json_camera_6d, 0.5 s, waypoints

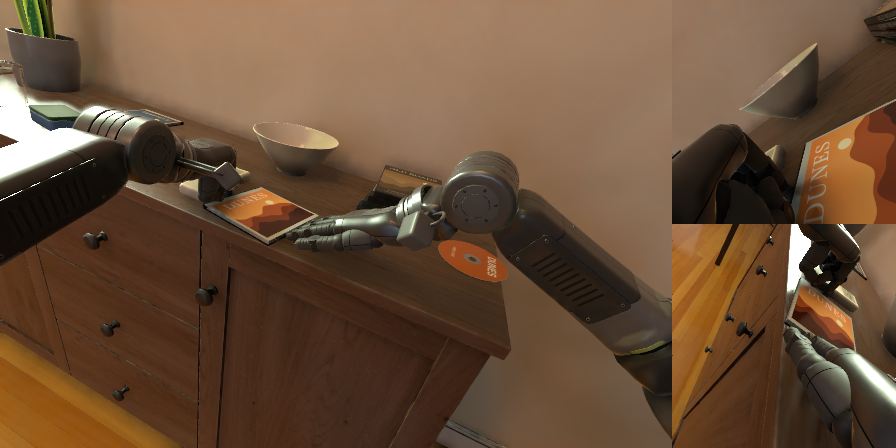R 8 80 458, -26 83 50, -77 -49 41, 29, tips 55 104 74, 27 144 97, 5 151 105, -18 145 97, -39 121 88. L -191 -50 555, -8 56 82, -29 78 -56, 0, tips 21 -44 80, 16 -53 126, 6 -43 74, -10 -40 66, -22 -39 60. Camera 264, 21 -86 -46
{"right": {"position": [0.008, 0.080, 0.458], "rotation": [-0.581, 0.277, -0.765, -0.770, -0.491, 0.407], "gripper": 0.029, "thumb": [0.055, 0.104, 0.074], "index": [0.027, 0.144, 0.097], "middle": [0.005, 0.151, 0.105], "ring": [-0.018, 0.145, 0.097], "little": [-0.039, 0.121, 0.088]}, "left": {"position": [-0.191, -0.050, 0.555], "rotation": [0.952, 0.290, -0.099, -0.294, 0.776, -0.558], "gripper": 0.000, "thumb": [0.021, -0.044, 0.080], "index": [0.016, -0.053, 0.126], "middle": [0.006, -0.043, 0.074], "ring": [-0.010, -0.040, 0.066], "little": [-0.022, -0.039, 0.060]}}

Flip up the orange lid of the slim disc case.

{"right": {"position": [0.001, 0.075, 0.460], "rotation": [-0.577, 0.274, -0.769, -0.777, -0.473, 0.415], "gripper": 0.030, "thumb": [0.055, 0.104, 0.074], "index": [0.027, 0.144, 0.097], "middle": [0.004, 0.157, 0.097], "ring": [-0.018, 0.145, 0.097], "little": [-0.040, 0.123, 0.085]}, "left": {"position": [-0.184, -0.024, 0.562], "rotation": [0.950, 0.290, -0.115, -0.301, 0.757, -0.580], "gripper": 0.000, "thumb": [0.022, -0.044, 0.080], "index": [0.018, -0.042, 0.122], "middle": [0.006, -0.043, 0.074], "ring": [-0.010, -0.040, 0.067], "little": [-0.023, -0.038, 0.060]}}
